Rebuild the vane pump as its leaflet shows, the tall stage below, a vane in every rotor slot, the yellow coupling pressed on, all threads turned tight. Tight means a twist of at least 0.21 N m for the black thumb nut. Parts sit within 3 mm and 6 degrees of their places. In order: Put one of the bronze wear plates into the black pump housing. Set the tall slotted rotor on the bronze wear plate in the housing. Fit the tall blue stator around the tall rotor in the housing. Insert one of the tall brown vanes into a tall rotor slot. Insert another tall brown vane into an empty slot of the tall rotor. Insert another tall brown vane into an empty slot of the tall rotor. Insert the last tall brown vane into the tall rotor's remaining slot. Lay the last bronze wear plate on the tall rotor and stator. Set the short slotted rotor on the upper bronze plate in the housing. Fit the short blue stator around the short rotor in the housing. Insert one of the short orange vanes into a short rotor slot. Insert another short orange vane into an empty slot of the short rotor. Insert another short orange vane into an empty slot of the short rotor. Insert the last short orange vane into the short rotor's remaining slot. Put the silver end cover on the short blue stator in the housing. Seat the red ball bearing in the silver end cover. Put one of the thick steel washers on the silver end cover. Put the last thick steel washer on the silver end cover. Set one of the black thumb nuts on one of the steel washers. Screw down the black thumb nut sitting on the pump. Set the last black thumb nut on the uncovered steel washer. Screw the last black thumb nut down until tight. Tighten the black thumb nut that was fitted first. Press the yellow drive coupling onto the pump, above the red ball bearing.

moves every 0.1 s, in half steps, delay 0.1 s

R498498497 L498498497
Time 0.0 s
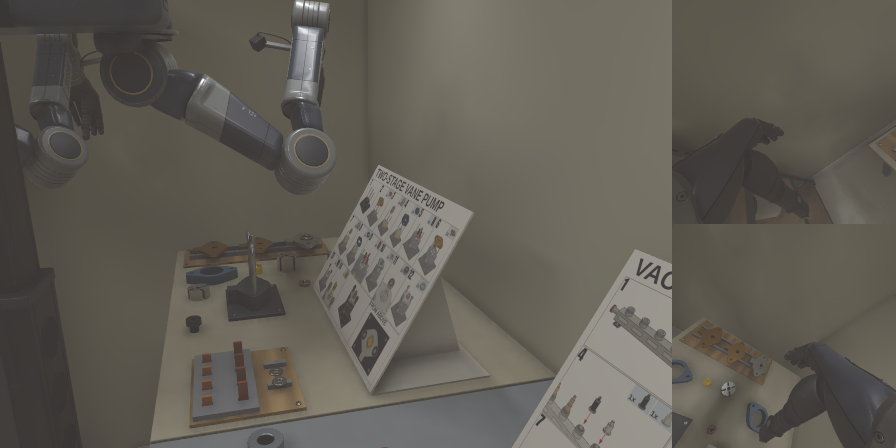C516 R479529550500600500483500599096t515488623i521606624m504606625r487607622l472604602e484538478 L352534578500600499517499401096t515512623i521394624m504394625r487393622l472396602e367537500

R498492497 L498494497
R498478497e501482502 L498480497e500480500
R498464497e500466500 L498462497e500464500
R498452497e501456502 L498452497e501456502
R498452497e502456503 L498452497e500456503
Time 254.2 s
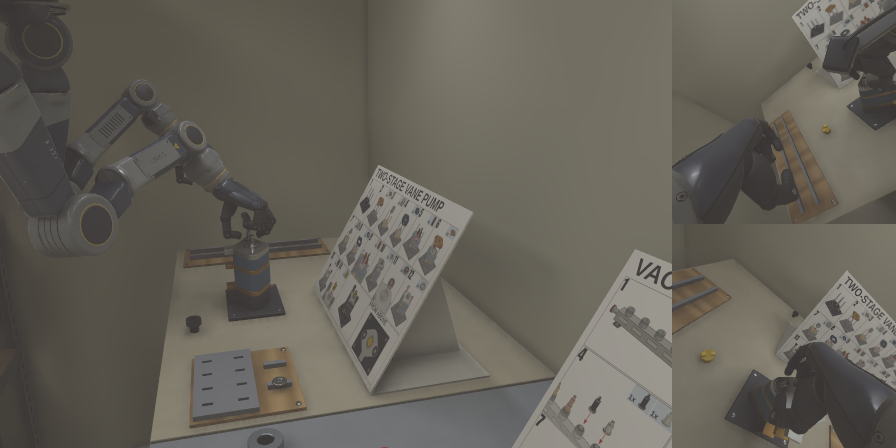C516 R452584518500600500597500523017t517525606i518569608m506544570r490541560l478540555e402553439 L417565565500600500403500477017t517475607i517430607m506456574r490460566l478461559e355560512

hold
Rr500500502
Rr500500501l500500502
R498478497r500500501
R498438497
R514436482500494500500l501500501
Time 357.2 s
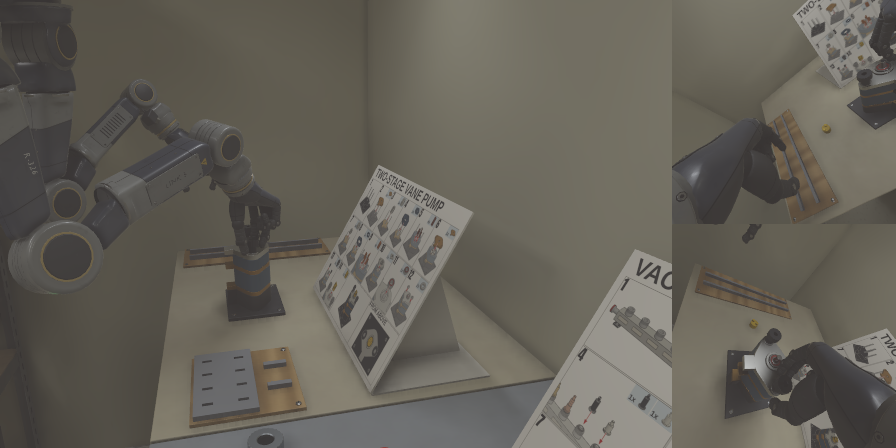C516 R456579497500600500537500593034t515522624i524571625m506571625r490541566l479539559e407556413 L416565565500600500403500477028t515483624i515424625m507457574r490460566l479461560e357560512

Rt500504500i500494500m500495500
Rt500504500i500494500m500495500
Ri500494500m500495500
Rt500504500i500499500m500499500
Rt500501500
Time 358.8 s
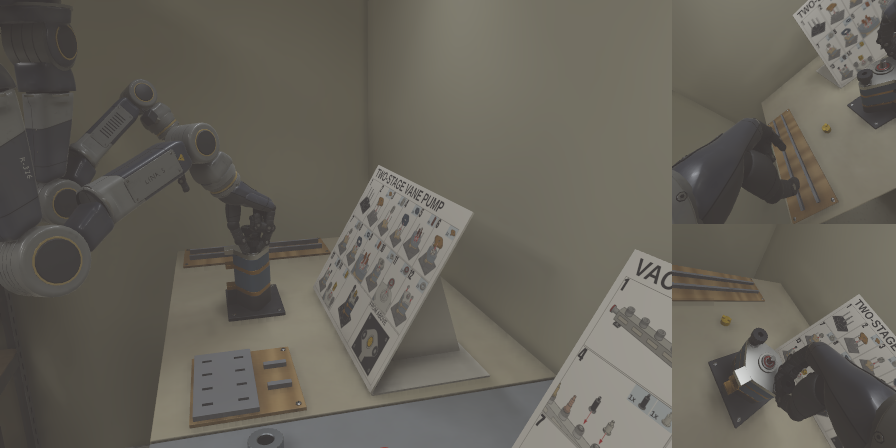C516 R456580497500600500574500568011t510533623i523558625m506559624r490541559l479540553e402558415 L416565566500600500403500477028t515483624i515424625m507457574r490460566l479461560e357560512

R504492495500544500500t512529487r500501498l500501499
R504492495500544500500
R502492493500534500500
R502492493500518500500t514529487r499501499l500501499
hold
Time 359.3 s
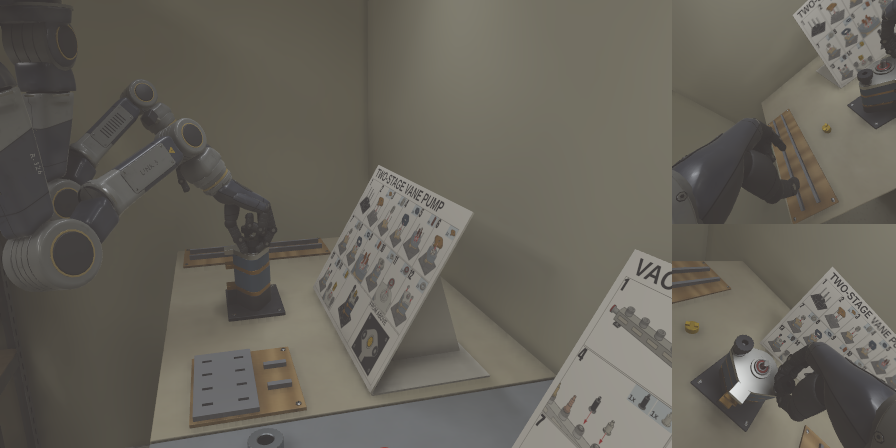C516 R456580497500600500592500539011t508533623i523557625m506560624r490542557l478541551e404557418 L416565566500600500403500477028t515483624i515424625m507457574r490460566l479461560e357560512

hold
R498498497500500500500t516529487
hold
hold
hold
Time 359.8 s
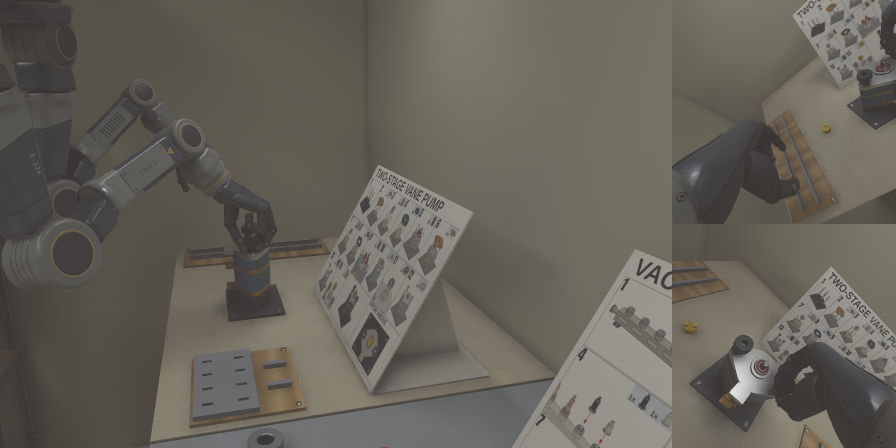C516 R456580497501600501592499539011t510533623i523557625m506560624r489543556l478542551e404557418 L416565565500600500403500477028t515483624i515424625m507457574r490460566l479461560e357560512

R501494494t513526489i498488495m500488495
R502492493500506503500t506511497i499495498m500495498
R502492493t500499500i500501500m500501500
R502492493500504500500t500498500i499502500m499502500
R502492493500504500500t500497500i499503500m500503500
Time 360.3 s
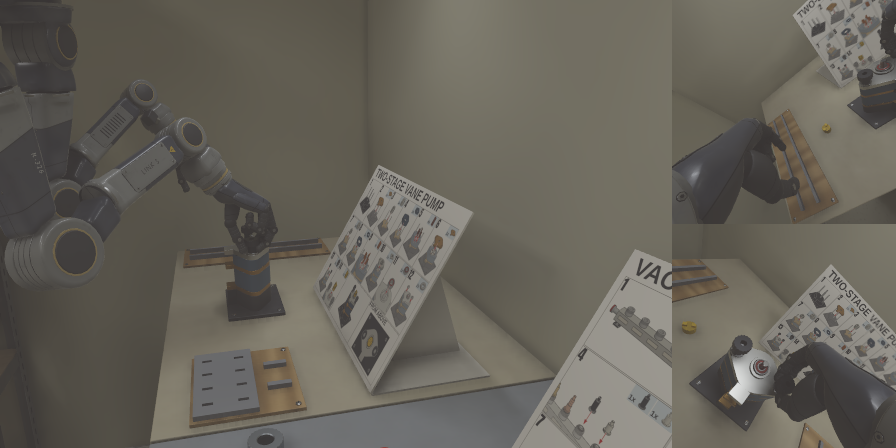C516 R456580497500600500593500538014t510531623i525559625m506561624r489543556l478542551e405557418 L416565566500600500403500477028t515483624i515424625m507457574r490460566l479461560e357560512

Rt500497500i499502500m500503500
R498496497500502500500t502494500i499507499m500508500r500499502l500498503
R496498498500502500500t504494500i499508499r500498506l500499503
Rt504497501i500508500m500504501r500500505l501498506
Ri500503501r500500503l501500504
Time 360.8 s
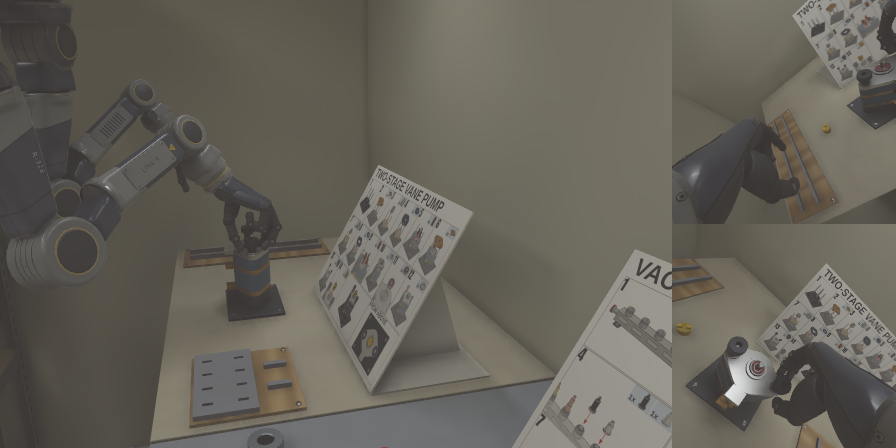C516 R456579496500600500593500536031t513523624i523569625m506570624r490541560l478541553e405557418 L416565565500600500403500477028t515483624i515424625m507457574r490460566l479461560e357560512

Rt501504501i500498501m501497501r500499505l501499505
Rt501506500i500496500m501495500
Rt501506500i500494500m500495500
Rt500505500i500494500m500495500
Rt500499500i500495500m500495500
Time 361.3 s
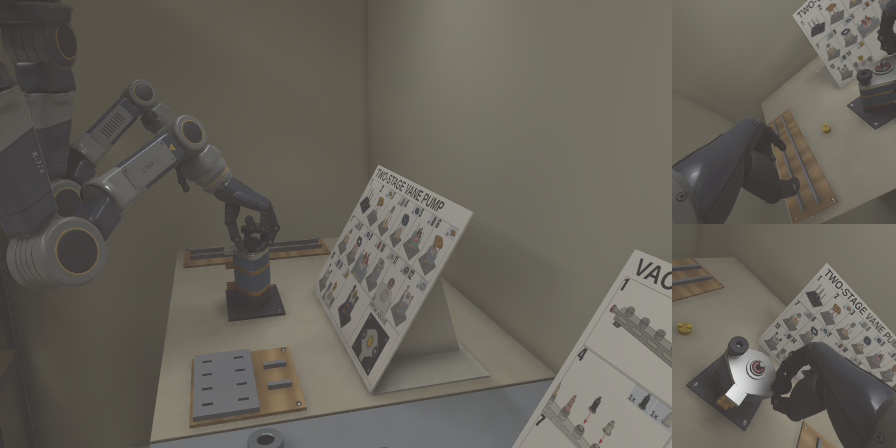C516 R456579497500600500593500536023t515528625i523566626m506565625r490540566l479539559e405557418 L416565565500600500403500477028t515483624i515424625m507457574r490460566l479461560e357560512

Rt500499500i500494500m500494500
Rt501508498i500496499m500497499
Rt502521494i499491497m499492496r500500498l500500498
Rt504532488i498486494m499487493r500500497
Rt504532486i497484493m499486492l501500497
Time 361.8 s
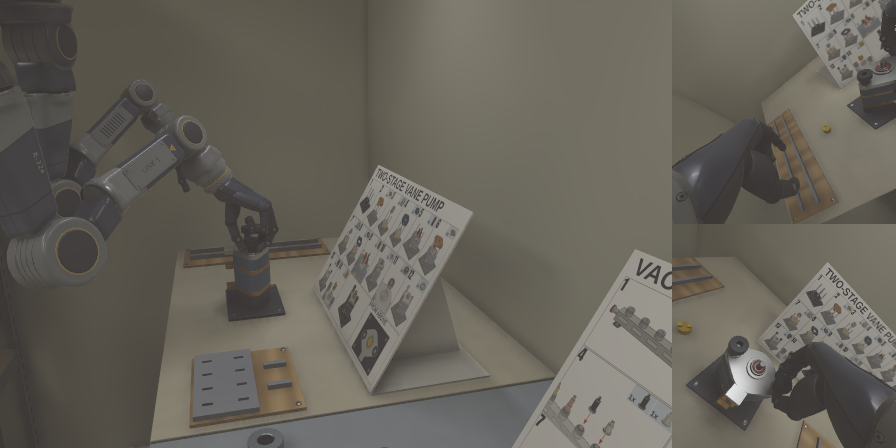C516 R456580496500600500593500536016t515531624i524562625m506561625r490540565l478539558e405557418 L416565565500600500403500477028t515483624i515424625m507457574r490460566l479461560e357560512

R500496500502502499500t504531486i497482493m499486493r500500497
R500492500502516499500t504529487m500488494r500500497l501501498
R501490502500530497500t505528488m500490496l500500498
R501490502500538497500t506528488r500501497l500500498
R500490500500542500500
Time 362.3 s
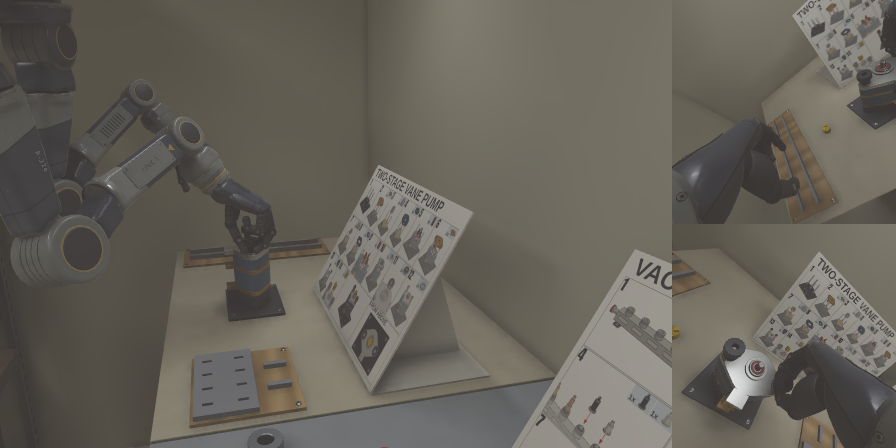C516 R456580496500600500598500521010t511534623i525560624m506557623r490540560l479540555e406557420 L416565565500600500403500477028t515483624i515424625m507457574r490460566l479461560e357560512

R500490500500542500500t510529487r500501497l500501498
R502492499502542499500
R500492497502544499500 L498498497
R500492497500544500500t514530487r500501498l500501498
R502492496500544500500
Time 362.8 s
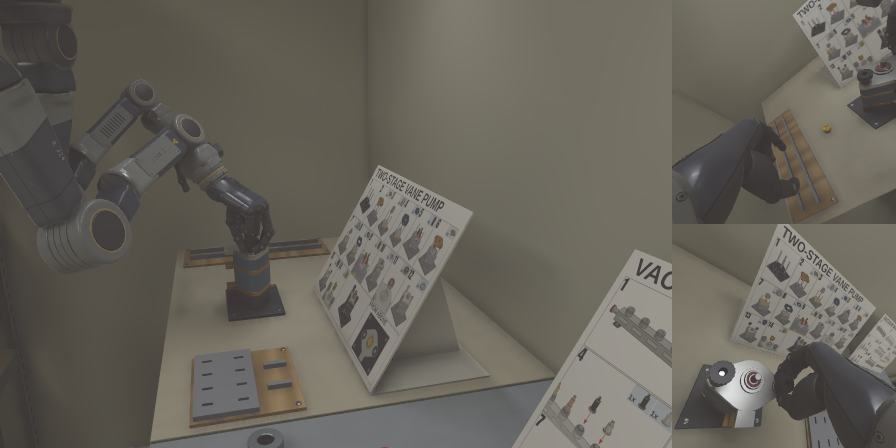C516 R456580497500600500598500482010t509534623i525558624m506559624r490541557l478541552e410554428 L416565566500600500403500477028t515483624i515424625m507457574r490460566l479461560e357560512

R501490494500540500500
R500490493501526502500
Rt516530486m499488494r500501500
R500490497
Rt516530486i496484493m500491496
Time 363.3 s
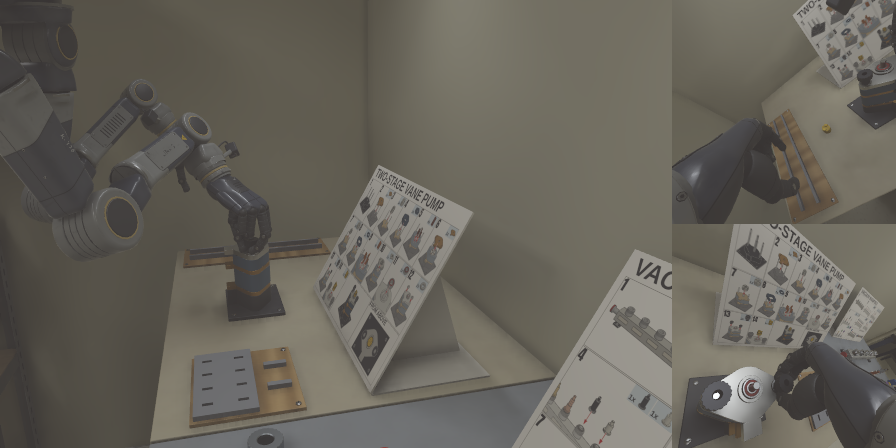C516 R456581497499600500592500460008t509535623i525559624m505556623r490542556l478542551e413552434 L416565566500600500403500477028t515483624i515424625m507457574r490460566l479461560e357560512

R499498498500500500500
hold
R499498498
hold
R499500498500500500500t516530486i495482493m500493497
hold
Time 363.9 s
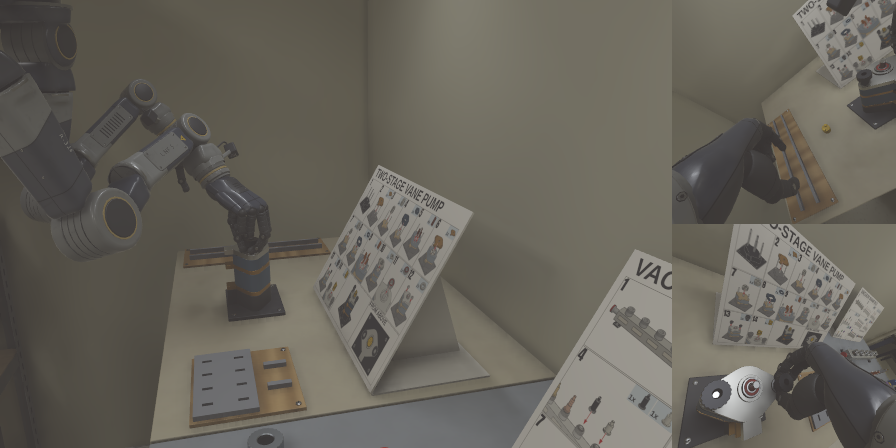C516 R456581497500600500592500460007t510535623i525559624m506556623r490543556l478542551e412552434 L416565565500600500403500477028t515483624i515424625m507457574r490460566l479461560e357560512

hold
Rt517530486i496483493
Rt515528487i496484493
R500496500t509514495i498492497m500497498
R503492500500504500500t499500500i499500500m499500500
R503490500t500499500i500501500m500502500
Rt501498500i500503500m500503500
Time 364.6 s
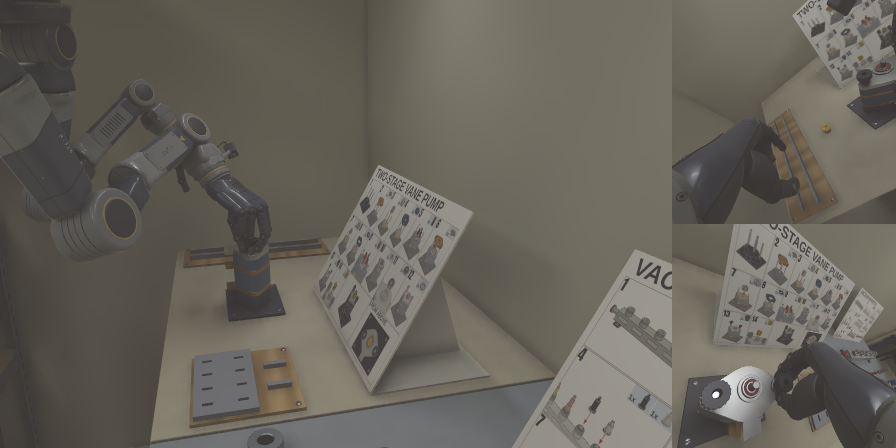C516 R456581496500600500591500460010t510533623i525560625m506556623r490543556l478542551e413552434 L416565565500600500403500477028t515483624i515424625m507457574r490460566l479461560e357560512

R500492500501502502500t502498500i500504500m500504500
Rt504493500i500509500m500510500r500499502l500499502
R499496498500502500500t505490500i499511500m501513500r500499504l500499503
Rt506490501i499507501m501513501r500497505l501497504
Rt503495500m501506501r500499506l501499505
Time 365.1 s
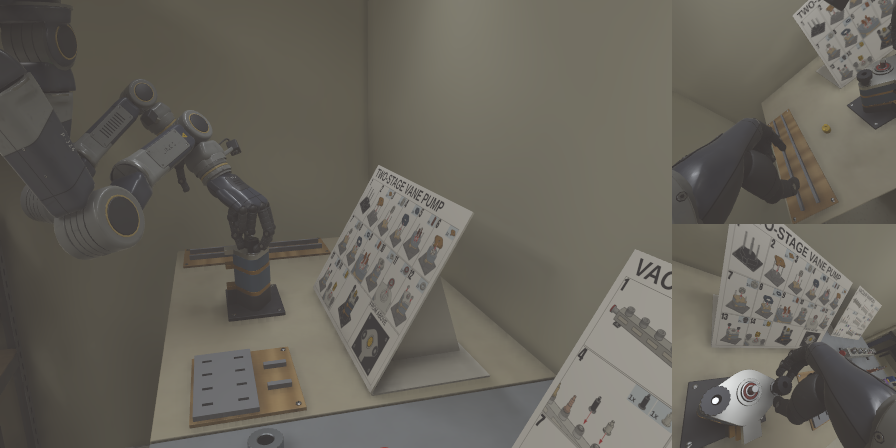C516 R456579497500600501591500458029t512524623i525570625m506568624r490542558l478541553e413551435 L416565565500600500403500477028t515483624i515424625m507457574r490460566l479461560e357560512

Rt501500501m500500501
Rr500501503l500500503
Rr500500502
Rt500501500r500500502l500500502
R499472498
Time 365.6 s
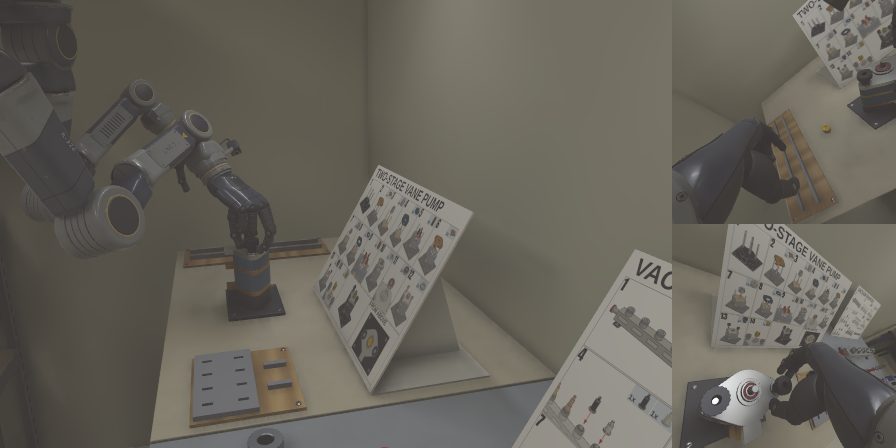C516 R456579497500600500590500457037t515521625i524573626m506572625r490541565l478539558e413551435 L416565565500600500403500477028t515483624i515424625m507457574r490460566l479461560e357560512

R499432498r500500501l501500501
R497430502500492500500
R494458509500478500500
R494482512500470500500
R495494514500466500500
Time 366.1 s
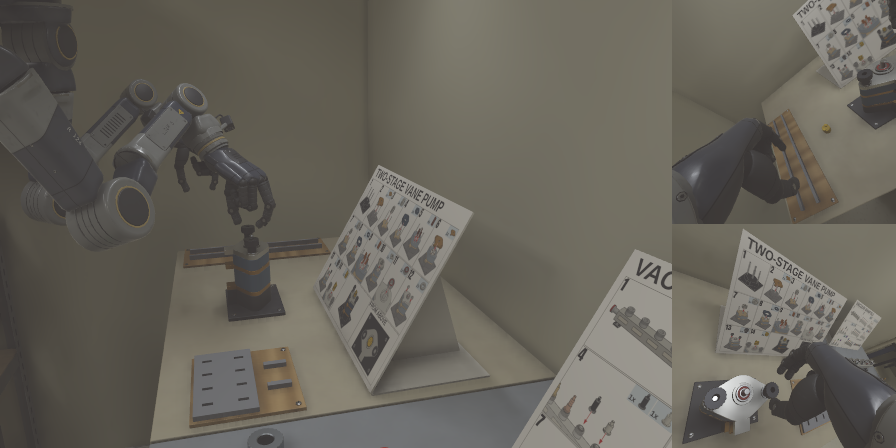C516 R456567498500600500595500468036t515521624i524573626m506572625r490541566l479539560e416549437 L416565566500600500403500477028t515483624i515424625m507457574r490460566l479461560e357560512

R494498515500462500500
R495500516500458500500
R493500520500450500500
R491500524500442500500
R491500527502438499500e504504472
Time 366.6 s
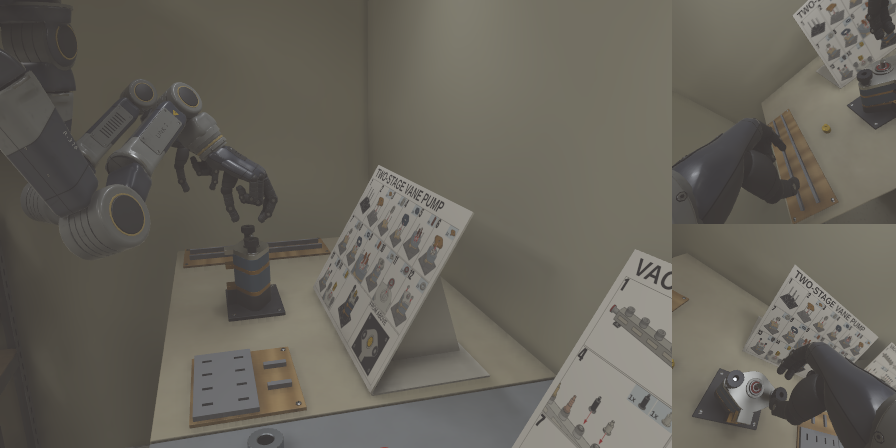C516 R454567505500600499599500516036t515521624i524573626m506572625r490541566l479539560e416551431 L416565566500600500403500477028t515483624i515424625m507457574r490460566l479461560e357560512

R492500529502436499500
R493498528501436502500
R492498526501436502500
R492500529502436499500
R492502529502436499500
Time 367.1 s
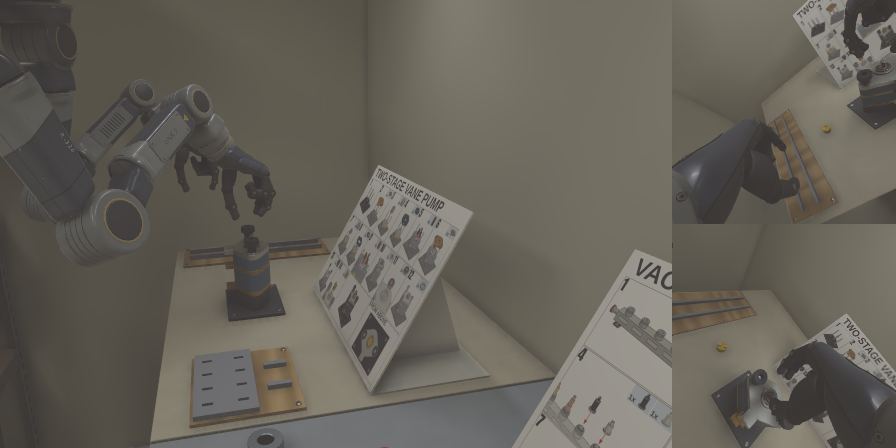C516 R453567512500600499575500566036t515521624i524573626m506572625r490541566l479539560e418551427 L416565565500600500403500477028t515483624i515424625m507457574r490460566l479461560e357560512

R492512526501440502500
R494528522501446502500
R495528514502464499500
R497514502502486499500
hold
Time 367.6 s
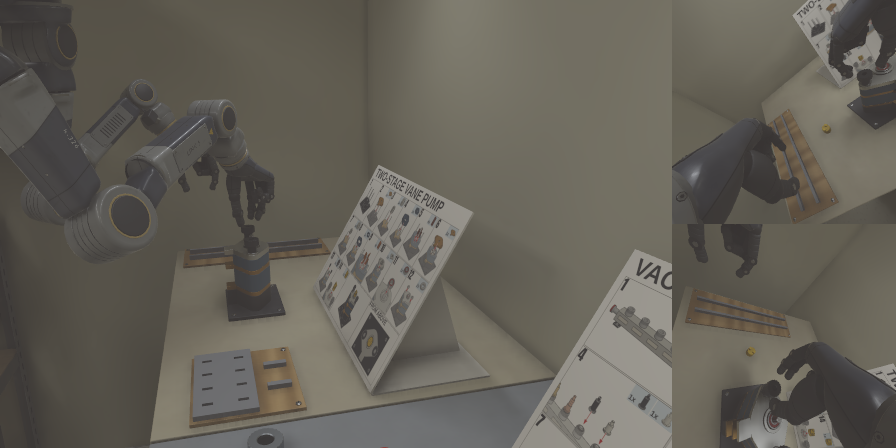C516 R452572519501600500538500592036t515521624i524573626m506572625r490541566l479539560e421549425 L416565566500600500403500477028t515483624i515424625m507457574r490460566l479461560e357560512

hold
R499498498
hold
hold
R499502498t500501500i500499500
R498514497500498500500m500499500
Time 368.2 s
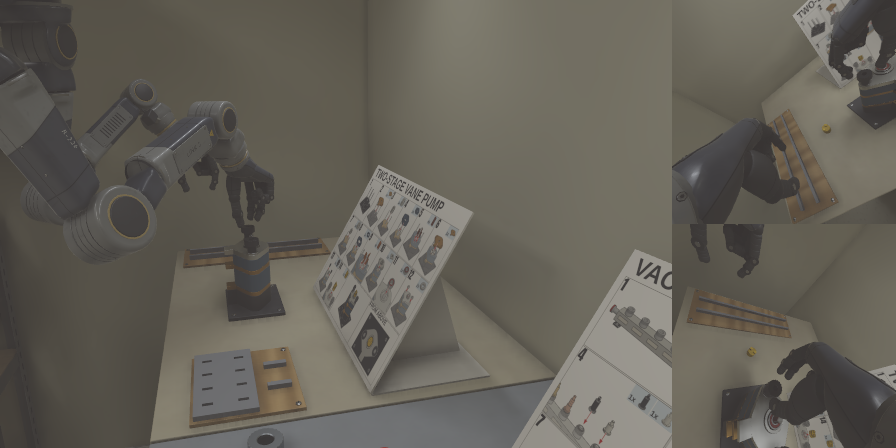C516 R452572519500600500538500593036t515521624i524573626m506572625r490541566l479539560e421549425 L416565565500600500403500477028t515483624i515424625m507457574r490460566l479461560e357560512

R498526497
R498530497
R499528498500500500500
R499516498
hold
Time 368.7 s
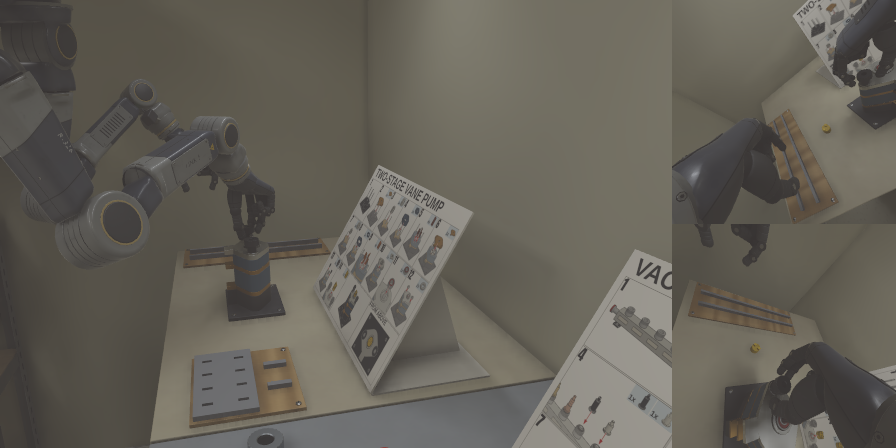C516 R452579519500600500537500593034t515522624i524572626m506571625r490541566l479539560e419551424 L416565565500600500403500477028t515483624i515424625m507457574r490460566l479461560e357560512

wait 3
Rt500505500i500493500m500495500
hold
Rt500505500i500493499m500495500
Rt500505500i500493499m500495500
Ri500494500m500495500
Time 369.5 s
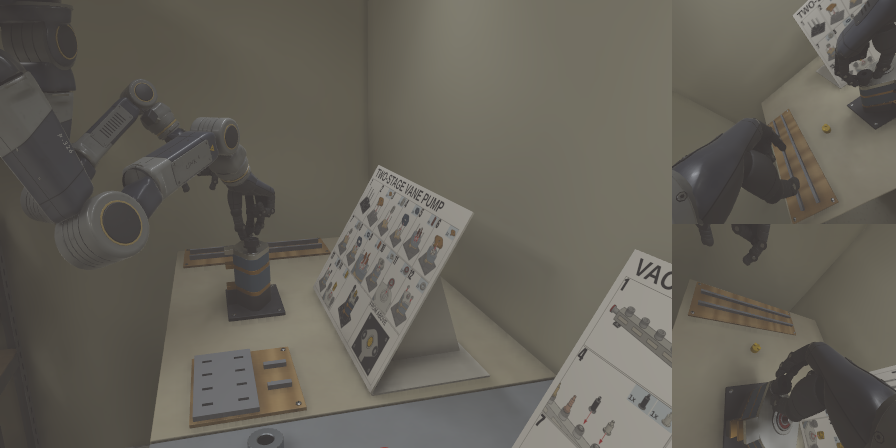C516 R451579519500600500537500593023t515527625i524565626m506566625r490541566l479539560e419551424 L416565565500600500403500477028t515483624i515424625m507457574r490460566l479461560e357560512

Rt499500500i500499500m500495500
R498500497t500507498i499497499m500498499
Rt501520493i498491496m500493496r500500498l500500498
Rt502525491i498487495m500490495r500500497
Rl501500497
R499494498500510500500i498488496r500500497
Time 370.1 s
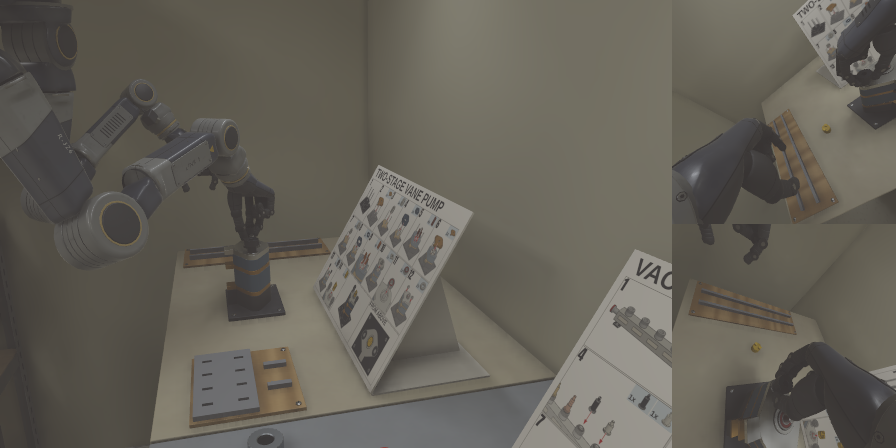C516 R451580518500600500537500593015t515532623i524562625m506562624r490541564l479539558e418551424 L416565565500600500403500477028t515483624i515424625m507457574r490460566l479461560e357560512

R497492500500528500500i498488496r500500497l501501497
R498494501502538499500t503522492i497487496m499491496
R500494500502540499500r500500497l500500498
R502492499502542499500t506526490i497487495m499490495l500500498
R502492499500542497500t508528488i498486494m499488494r500501497l500500498e501496514
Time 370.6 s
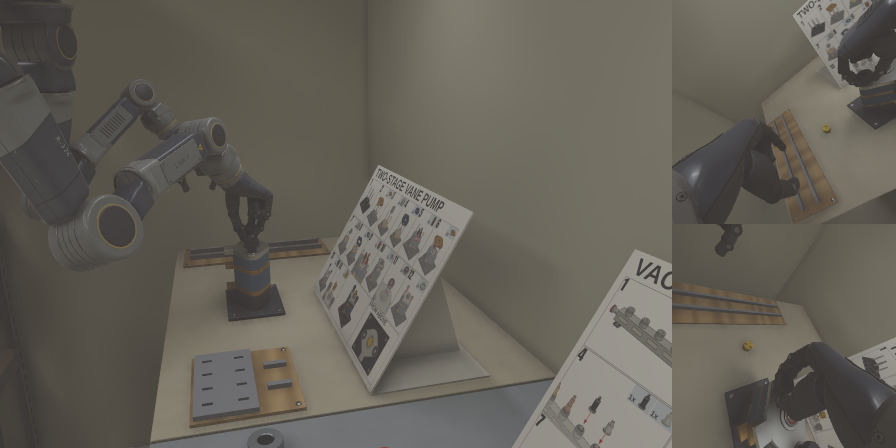C516 R451580519499600500559501581013t512532623i524560625m506560624r490540560l479540554e415552425 L416565565500600500403500477028t515483624i515424625m507457574r490460566l479461560e357560512

R503492498499542498500t510530487i497485494l500501498
R503492498500542500500t512529488i497486495m500487494r499501498
R503490498502544499500r499501498l500501499
R502490496500544497500
R502490496499534498500
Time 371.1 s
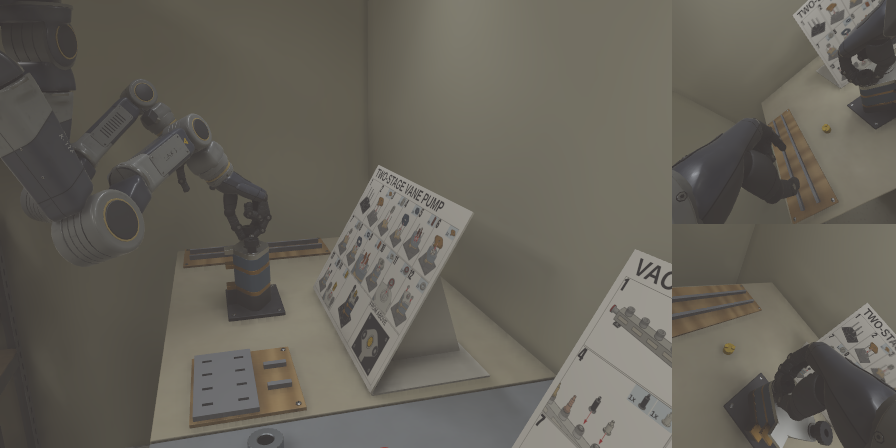C516 R451580519499600500586501551011t511533623i524559625m507560624r490542557l479541552e415551430 L416565566500600500403500477028t515483624i515424625m507457574r490460566l479461560e357560512

Rt512529487i496485494r500501499l500501499
hold
R502490496502502499500
hold
hold
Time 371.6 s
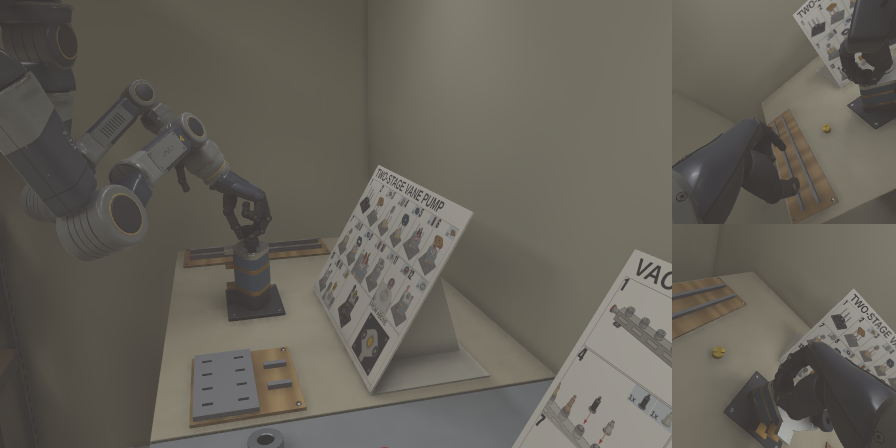C516 R451580519500600500593500538012t513533623i524560625m507560624r490543556l478542551e415551433 L416565566500600500403500477028t515483624i515424625m507457574r490460566l479461560e357560511

R498498497500500500500
Rt511529487
hold
hold
R500494497t505518494i498490497m499493497
R500490497500502500500t500503499i500498499m500499499
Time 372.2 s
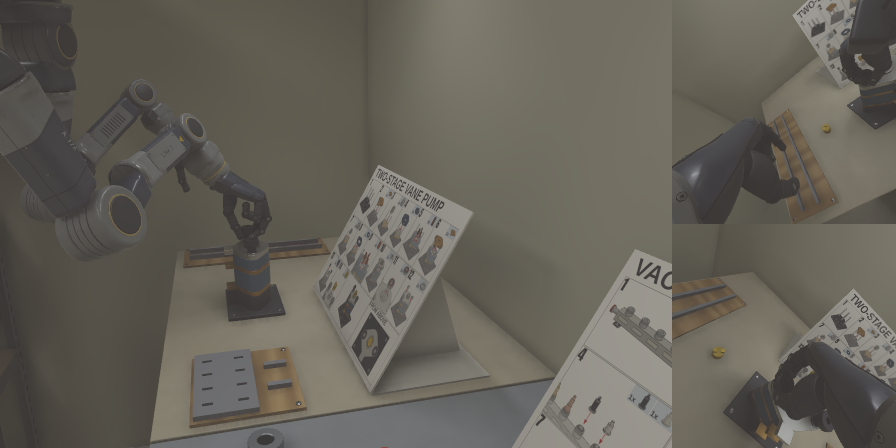C516 R451580519500600500592500538011t515533623i523560625m507559624r490543556l478542551e415551433 L416565566500600500403500477028t515483624i515424625m507457574r490460566l479461560e357560511

R502490496500504500500t500499500i500501500m500501500
Rt500498500i500502500m500503500
R500492497t500498500i499503500m500503500
R499494498500502500500t500496500i499506500m500506500r500499502l500499501
Rt500495500i500507500m500508501r500497503
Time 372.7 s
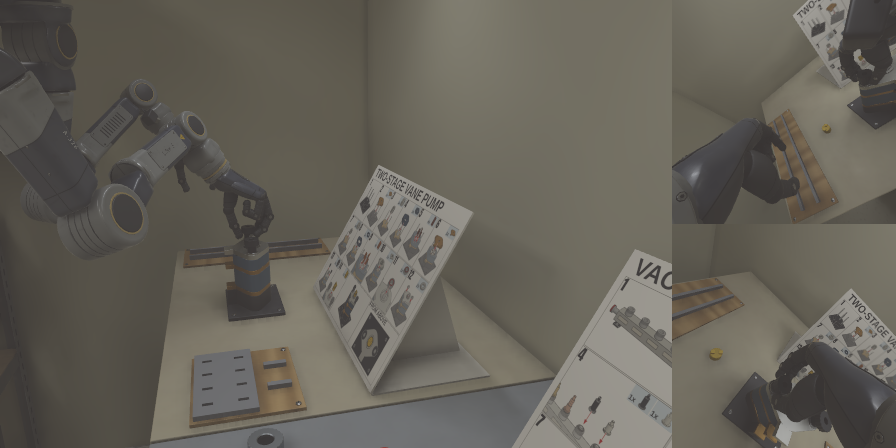C516 R452579519500600500593500537021t515528624i523564625m507564624r490543556l478542551e415551434 L416565566500600500403500477028t515483624i515424625m507457574r490460566l479461560e357560511

R498500497500502500500t501495500r500498506l501498505
Rt501497500i500502500m500503501r500499504l501499504
Rt500506500i500495500m500495500r500500507l501498507
Rt500506500m500495500
Ri500495500m500495500
